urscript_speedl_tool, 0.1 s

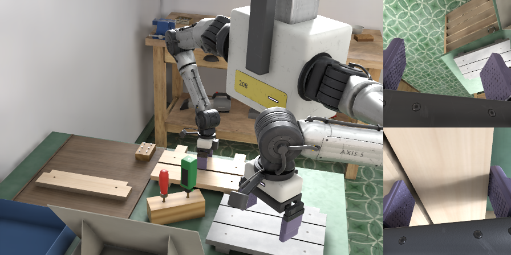R 70 1037 1548, -4 99 -17, 25 17 95, 92. L 150 567 667, 0 100 0, -60 0 80, 94. Base. Camera 1088, 1 50 87, 100 -2 0

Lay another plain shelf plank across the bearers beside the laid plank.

speedl(in_tool([-0.003, -0.004, 0.001, 0.00, 0.00, 0.00]), a=5) # right
rq_move(6) # right
speedl(in_tool([0.000, 0.000, 0.000, 0.00, 0.00, 0.00]), a=5) # left
rq_move(0) # left
set_base([0.000, 0.000, 0.00])
